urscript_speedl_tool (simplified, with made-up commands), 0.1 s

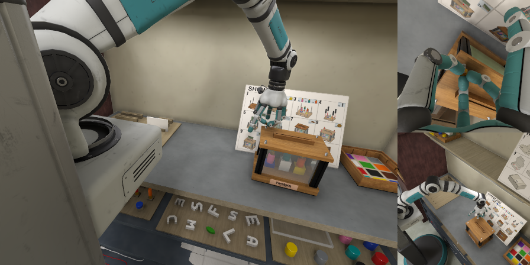R 299 307 690, 0 100 0, 78 0 -63, 8, tips 0 -12 132, 90 -29 145, 7 10 132, -7 10 132, -92 -30 144. Base. Camera 486, 3 46 89, 100 -6 0

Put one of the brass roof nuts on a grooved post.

speedl(in_tool([0.002, 0.000, 0.029, 0.00, -0.01, 0.04]), a=5)
rq_move(255)
set_thumb([0.000, 0.000, 0.000])
set_index([0.000, 0.000, 0.000])
set_middle([0.000, 0.000, 0.000])
set_ring([0.000, 0.000, 0.000])
set_little([0.000, 0.000, 0.000])
set_base([0.000, 0.000, 0.00])
